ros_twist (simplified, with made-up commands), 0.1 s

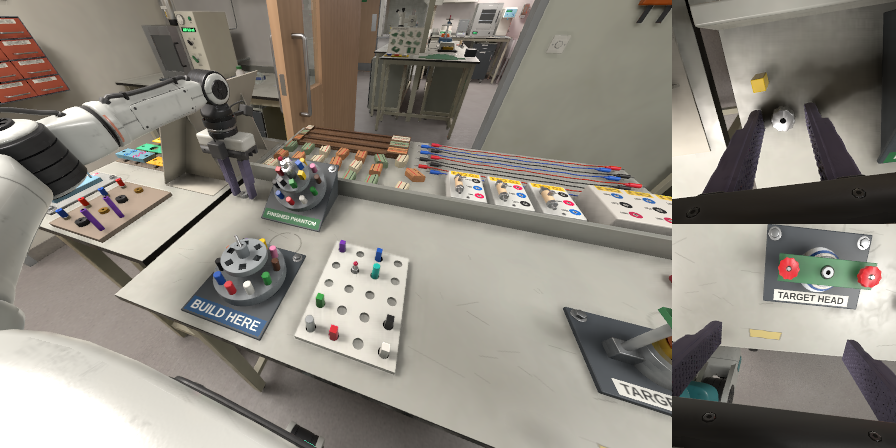R 338 -324 203, 0 0 -100, 0 -100 0, 128. L 543 465 15, 0 0 -100, 5 -100 0, 43. Base. Head 21 43. Camera 147 30 383, 68 27 -68, 36 -93 0

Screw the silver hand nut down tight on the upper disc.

right_twist: {linear: {x: 0.000, y: 0.000, z: 0.000}, angular: {x: 0.00, y: 0.00, z: 0.00}}
right_gripper: {position: 0.128}
left_twist: {linear: {x: 0.000, y: 0.000, z: -0.006}, angular: {x: 0.00, y: 0.00, z: 0.00}}
left_gripper: {position: 0.016}
cmd_vel: {linear: {x: 0.000, y: 0.000}, angular: {z: 0.00}}
head: {pan: 0.00, tilt: 0.00}
